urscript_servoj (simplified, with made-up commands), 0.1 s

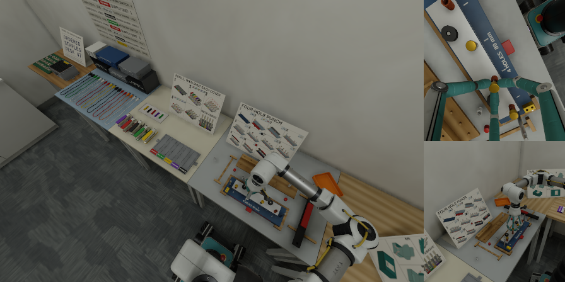R joints 85 28 -84 109 -97 94 141, 421 1 99, 0 0 -100, -49 87 0, 12, tips 0 -12 198, 10 6 198, -11 6 198. Torso joints 313. Base. Camera 93 32 1044, 45 29 -85, 54 -84 0
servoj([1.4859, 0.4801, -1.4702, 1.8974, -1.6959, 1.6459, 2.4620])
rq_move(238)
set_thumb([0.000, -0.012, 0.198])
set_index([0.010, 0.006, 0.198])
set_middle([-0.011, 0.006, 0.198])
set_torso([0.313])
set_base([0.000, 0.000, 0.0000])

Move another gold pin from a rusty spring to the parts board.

servoj([1.5123, 0.4783, -1.4483, 1.8980, -1.6620, 1.6710, 2.4646])
rq_move(243)
set_thumb([0.000, 0.003, 0.192])
set_index([-0.013, -0.007, 0.188])
set_middle([0.012, -0.008, 0.187])
